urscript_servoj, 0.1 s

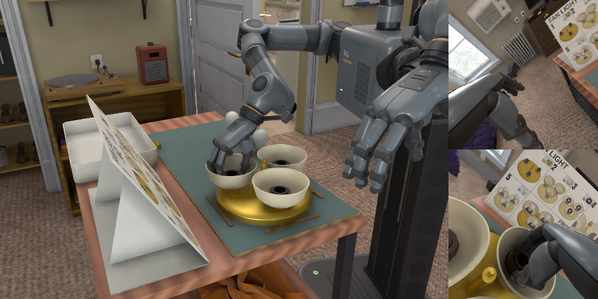R joints 95 25 -93 104 49 -66 95, 514 182 75, 5 3 -100, 94 34 6, 44, tips 17 17 123, 26 77 125, 6 77 124, -13 42 57. L joints -23 67 64 121 75 -101 21, 351 572 277, 0 0 -100, -94 -35 0, 96, tips 17 13 122, 29 -106 123, 6 -107 125, -18 -107 121. Torso joints 573. Camera 630 1011 518, -11 -90 -41, -99 13 -3
servoj([1.6632, 0.4280, -1.6287, 1.8218, 0.8493, -1.1464, 1.6537]) # right
rq_move(139) # right
set_thumb([0.017, 0.017, 0.123]) # right
set_index([0.026, 0.077, 0.125]) # right
set_middle([0.006, 0.077, 0.124]) # right
set_ring([-0.013, 0.042, 0.057]) # right
servoj([-0.4036, 1.1738, 1.1248, 2.1063, 1.3049, -1.7637, 0.3628]) # left
rq_move(0) # left
set_thumb([0.017, 0.013, 0.122]) # left
set_index([0.029, -0.106, 0.123]) # left
set_middle([0.006, -0.107, 0.125]) # left
set_ring([-0.018, -0.107, 0.121]) # left
set_torso([0.573])

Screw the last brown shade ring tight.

servoj([1.6680, 0.2650, -1.5845, 1.6881, 0.9449, -1.4719, 1.9736]) # right
rq_move(179) # right
set_thumb([0.018, 0.036, 0.120]) # right
set_index([0.025, 0.066, 0.123]) # right
set_middle([0.006, 0.068, 0.122]) # right
set_ring([-0.013, 0.041, 0.058]) # right
servoj([-0.4057, 1.1691, 1.1206, 2.1102, 1.3013, -1.7593, 0.3630]) # left
set_torso([0.576])
